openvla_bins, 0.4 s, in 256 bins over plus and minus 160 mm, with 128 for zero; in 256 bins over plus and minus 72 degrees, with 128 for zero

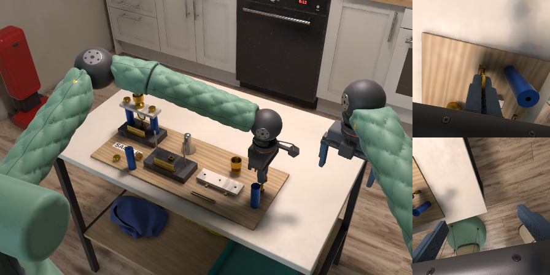R 337 81 1037, 3 77 64, 80 36 -48, 110. L 170 124 1307, 3 76 65, -53 56 -64, 3. Camera 1013, -3 -77 -64

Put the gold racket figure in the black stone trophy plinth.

128 128 128 128 128 128 255 109 84 117 128 129 127 0
